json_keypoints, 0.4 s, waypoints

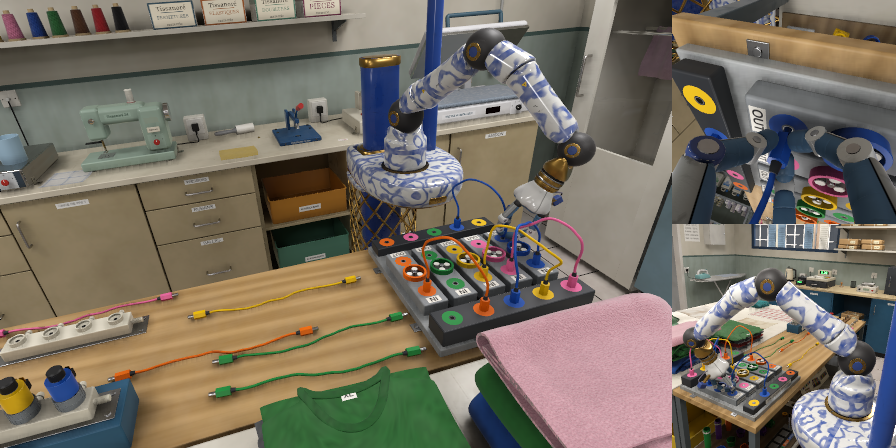R 495 81 74, -26 -39 -88, 91 -41 -8, 10, tips 0 -14 144, 10 6 144, -12 7 144. Base. Camera 1236 -549 612, -85 21 -48, 28 96 -7
{"arm": {"points": [526.1, 127.2, 179.7, 481.5, 86.8, 74.8, 508.9, 74.3, 72.3], "thumb": [0.0, -13.9, 143.8], "index": [10.4, 6.1, 143.6], "middle": [-11.5, 7.0, 144.2]}, "base": [0.0, 0.0, 0.000]}

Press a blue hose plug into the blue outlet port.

{"arm": {"points": [525.9, 125.9, 175.9, 473.5, 89.1, 71.7, 516.5, 69.5, 67.8], "thumb": [1.0, 15.2, 122.7], "index": [-21.6, -18.9, 103.6], "middle": [17.2, -12.8, 120.5]}}
